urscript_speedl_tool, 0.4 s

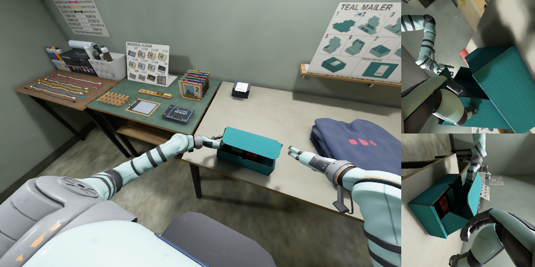R 339 426 242, 35 71 61, -79 -12 60, 55, tips 12 5 104, 18 73 105, 3 73 105. L 89 489 389, 68 18 71, -73 10 68, 0, tips 12 -33 102, 18 -42 105, 3 -45 103. Base. Head 25 45. Camera 1400, -3 76 65, 100 4 0

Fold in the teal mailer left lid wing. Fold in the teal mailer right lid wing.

speedl(in_tool([-0.053, 0.053, -0.054, 0.40, 0.45, 0.42]), a=5) # right
rq_move(82) # right
set_thumb([0.000, 0.000, 0.000]) # right
set_index([0.000, 0.000, 0.000]) # right
set_middle([0.000, 0.000, 0.000]) # right
speedl(in_tool([0.000, 0.000, 0.000, 0.00, 0.00, 0.00]), a=5) # left
rq_move(255) # left
set_thumb([0.000, 0.000, 0.000]) # left
set_index([0.000, 0.000, 0.000]) # left
set_middle([0.000, 0.000, 0.000]) # left
set_base([0.000, 0.000, 0.000])
set_head([0.00, 0.00])
